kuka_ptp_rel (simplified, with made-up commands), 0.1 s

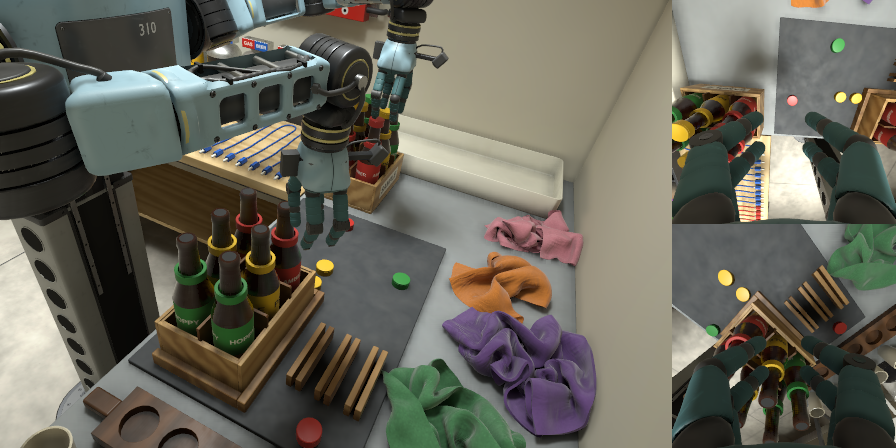R joints 96 20 -90 92 97 -93 116, 456 -24 253, -2 -1 -100, 72 -69 -1, 35, tips 19 -26 131, 19 25 131, -19 26 131, -19 -25 131. L joints 119 74 -105 108 -78 100 -53, 430 350 311, 0 0 -100, 6 -100 0, 42, tips 19 29 131, 19 -29 132, -19 -29 131, -19 29 131. Torso joints 743. Base. Camera 651 -456 608, -28 76 -59, 90 42 11

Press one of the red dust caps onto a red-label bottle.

R: PTP_REL {A1 -1.53, A2 1.26, A3 -0.82, A4 -1.27, A5 -1.66, A6 1.68, A7 -3.07}
R: GRIP(35.4)
L: GRIP(41.8)
